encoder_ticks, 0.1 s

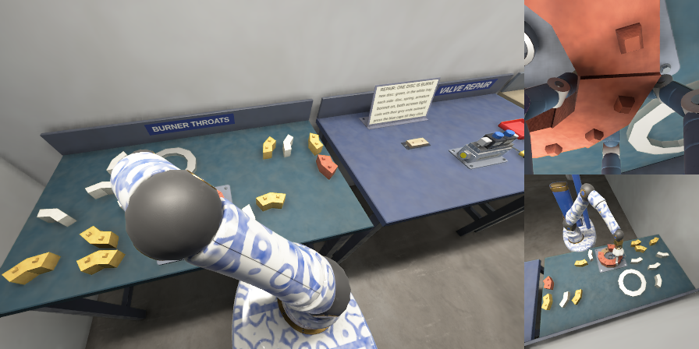R joints -76 35 -40 100 15 42 3, 450 336 55, 27 -2 -96, 83 51 22, 53, tips 0 -41 147, 27 15 146, -28 16 145. Torso joints 485. Base. Camera 14 135 653, 61 -14 -78, -22 -98 0
1185,2442,1598,3186,2216,2527,2081,53,0,-41,147,27,15,146,-28,16,145,485,0,0,2048

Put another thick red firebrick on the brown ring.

1186,2444,1600,3188,2217,2523,2080,54,0,-42,147,28,15,146,-29,16,146,485,0,0,2048
